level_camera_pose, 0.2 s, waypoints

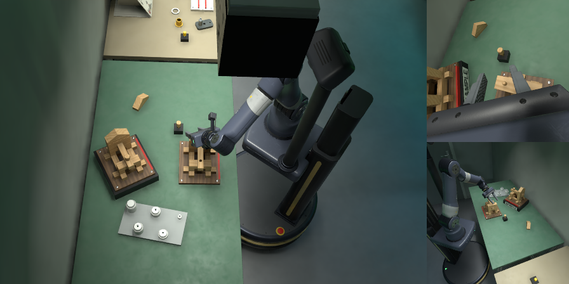R 34 1451 901, -43 67 61, 87 14 47, 46. Base. Camera 1620, 7 86 51, 100 -8 0
R508863475457567561587514547046 B500500500

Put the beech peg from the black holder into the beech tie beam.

R505864481440564548570514570046
